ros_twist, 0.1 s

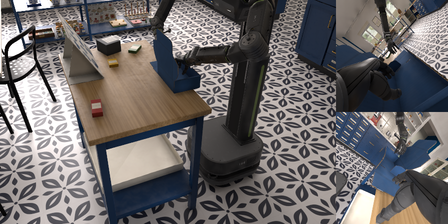R 340 -296 813, 9 30 -95, 26 91 31, 81, tips 13 -11 103, 18 89 104, 3 90 105, -10 90 102, -24 87 86. L 378 46 875, 10 -29 -95, -3 96 -29, 36, tips 13 -15 104, 17 -63 105, 3 -64 105, -11 -64 102, -23 -66 92. Base. Camera 1031 1338 1651, -33 -74 -59, -91 41 0

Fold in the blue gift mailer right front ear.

right_twist: {linear: {x: 0.000, y: 0.000, z: 0.000}, angular: {x: 0.00, y: 0.00, z: 0.00}}
right_gripper: {position: 0.081}
right_thumb: {thumb_x: 0.000, thumb_y: 0.000, thumb_z: 0.000}
right_index: {index_x: 0.000, index_y: 0.000, index_z: 0.000}
right_middle: {middle_x: 0.000, middle_y: 0.000, middle_z: 0.000}
right_ring: {ring_x: 0.000, ring_y: 0.000, ring_z: 0.000}
right_little: {little_x: 0.000, little_y: 0.000, little_z: 0.000}
left_twist: {linear: {x: 0.003, y: -0.033, z: -0.096}, angular: {x: 0.66, y: 0.17, z: 0.25}}
left_gripper: {position: 0.036}
left_thumb: {thumb_x: 0.000, thumb_y: 0.000, thumb_z: 0.000}
left_index: {index_x: 0.000, index_y: 0.000, index_z: 0.000}
left_middle: {middle_x: 0.000, middle_y: 0.000, middle_z: 0.000}
left_ring: {ring_x: 0.000, ring_y: 0.000, ring_z: 0.000}
left_little: {little_x: 0.000, little_y: 0.000, little_z: 0.000}
cmd_vel: {linear: {x: 0.000, y: 0.000}, angular: {z: 0.00}}
